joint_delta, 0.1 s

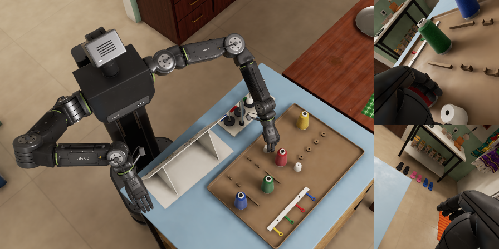R joints 130 38 -115 109 84 -67 72, 534 -118 396, 0 0 -100, 100 0 0, 81, tips 13 -10 103, 18 89 104, 3 90 105, -11 90 102, -24 88 86. L joints 55 83 -89 87 106 -20 -26, 456 484 59, 0 0 -100, -97 26 0, 42, tips 12 -12 105, 20 -66 106, 6 -67 105, -8 -34 55, -18 -33 50. Torso joints 743. Base. Camera 1179 -143 1763, -51 18 -84, 49 86 -11

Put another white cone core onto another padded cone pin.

L471476500471537527458500t500500500i500500500m500499500r500500500l500500500 B500500500
